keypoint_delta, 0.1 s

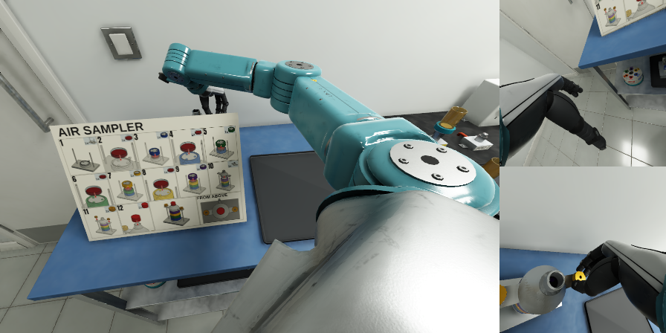R -120 359 596, 0 100 0, 59 0 81, 18, tips 14 30 124, 21 63 125, 3 63 125. L -353 469 -57, 5 100 -4, 79 -6 -61, 96, tips 15 12 123, 21 -106 124, 4 -106 125. Base. Head -53 46. Camera 1362, 0 72 70, 100 0 0

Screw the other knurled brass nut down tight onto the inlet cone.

R501500502503500517497500481t502516495i500493498m500496499 L500500500 B500500500
